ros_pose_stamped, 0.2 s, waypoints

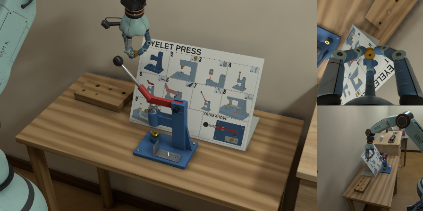R 533 -214 1036, 14 13 -98, 99 -9 13, 19, tips 0 -18 146, 15 8 146, -15 9 146. Base. Camera -668 -692 1748, 77 26 -59, 29 -96 -4
pose: {position: {x: 0.5333, y: -0.2145, z: 1.0361}, orientation: {x: -0.732, y: -0.675, z: -0.096, w: 0.003}}
gripper: {position: 0.0192}
thumb: {thumb_x: 0.0000, thumb_y: -0.0176, thumb_z: 0.1458}
index: {index_x: 0.0152, index_y: 0.0085, index_z: 0.1459}
middle: {middle_x: -0.0155, middle_y: 0.0088, middle_z: 0.1459}
base: {forward: 0.0000, left: 0.0000, turn_left: 0.000}

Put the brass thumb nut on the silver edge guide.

pose: {position: {x: 0.5020, y: -0.2522, z: 1.0541}, orientation: {x: -0.758, y: -0.645, z: -0.096, w: 0.003}}
gripper: {position: 0.0042}
thumb: {thumb_x: 0.0000, thumb_y: -0.0099, thumb_z: 0.1421}
index: {index_x: 0.0054, index_y: 0.0025, index_z: 0.1410}
middle: {middle_x: -0.0055, middle_y: 0.0029, middle_z: 0.1409}
